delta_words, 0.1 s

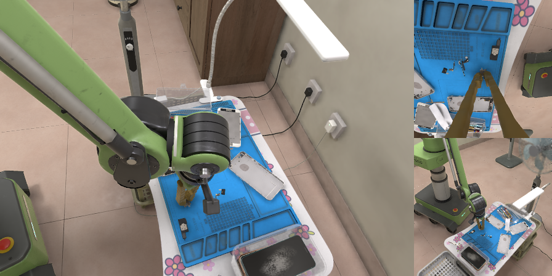R 2 601 290, -9 99 13, -81 0 -58, 3. Camera 620, 7 79 61, 100 -9 0

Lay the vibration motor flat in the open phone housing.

R right 0 tipaway 0 close 3
